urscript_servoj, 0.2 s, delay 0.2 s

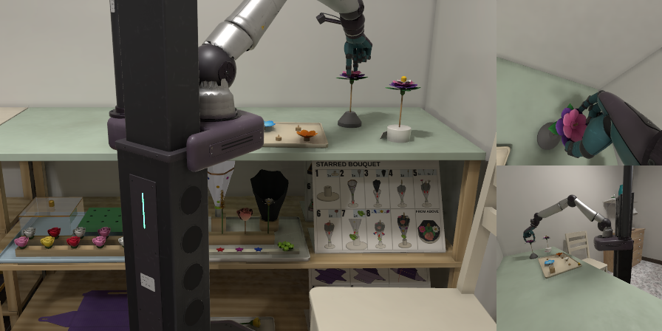R joints 7 50 11 58 1 36 -16, 773 22 966, 1 0 -100, 98 22 1, 43, tips 15 7 124, 15 86 126, 6 43 72, -9 41 64, -21 39 58. Torso joints 636. Base. Camera -875 -860 1243, 74 59 -31, 63 -78 1
servoj([0.1284, 0.8754, 0.2006, 1.0064, 0.0160, 0.6279, -0.2834])
rq_move(141)
set_thumb([0.015, 0.007, 0.124])
set_index([0.015, 0.086, 0.126])
set_middle([0.006, 0.043, 0.072])
set_ring([-0.009, 0.041, 0.064])
set_little([-0.021, 0.039, 0.058])
set_torso([0.636])
set_base([0.000, 0.000, 0.0000])

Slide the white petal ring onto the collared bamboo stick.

servoj([0.1279, 0.8504, 0.1999, 0.9966, 0.0165, 0.6616, -0.2782])
rq_move(145)
set_thumb([0.015, 0.009, 0.124])
set_middle([0.006, 0.043, 0.074])
set_ring([-0.009, 0.041, 0.065])
set_little([-0.021, 0.039, 0.059])
set_base([0.000, 0.000, 0.0001])
